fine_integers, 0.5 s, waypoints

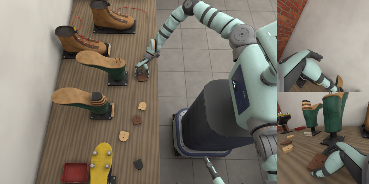R 525 -210 10, -12 77 -63, 99 16 0, 34, tips 14 6 105, 13 69 105, 5 36 58. L 398 332 509, 63 -75 -18, -76 -65 2, 81, tips 13 10 103, 18 -89 104, 3 -89 105. Camera 542 336 1052, 0 -39 -92, -100 -1 0
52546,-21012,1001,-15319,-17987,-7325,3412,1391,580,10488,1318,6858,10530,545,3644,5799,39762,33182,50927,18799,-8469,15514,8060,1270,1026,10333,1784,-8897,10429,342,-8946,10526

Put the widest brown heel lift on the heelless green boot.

52662,-21009,3356,-15677,-17742,-7464,1926,1292,1759,10380,1355,5689,10431,547,3648,5360,39821,33148,50920,18807,-8472,15510,8060,1268,1025,10334,1784,-8896,10429,342,-8945,10527
